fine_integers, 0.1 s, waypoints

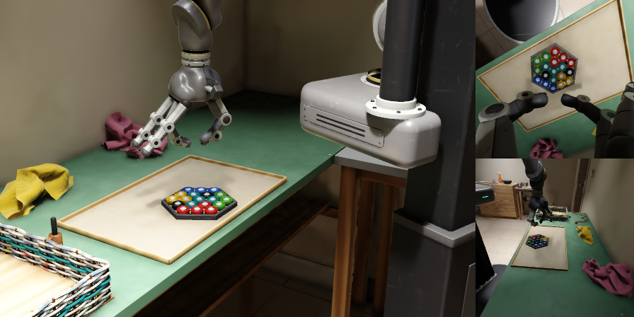R 433 214 148, 1 3 -100, 12 99 3, 21, tips 0 -24 158, 30 125 157, 0 21 160, -30 124 158. Camera -651 875 589, 76 -54 -35, -58 -81 0
43264,21370,14754,1859,31289,426,2136,0,-2374,15769,3034,12498,15678,0,2092,16038,-3034,12387,15780

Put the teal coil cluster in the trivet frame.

43303,21334,15971,1880,31333,356,2099,0,-2464,15762,3034,12429,15790,0,1953,16055,-3034,12378,15797
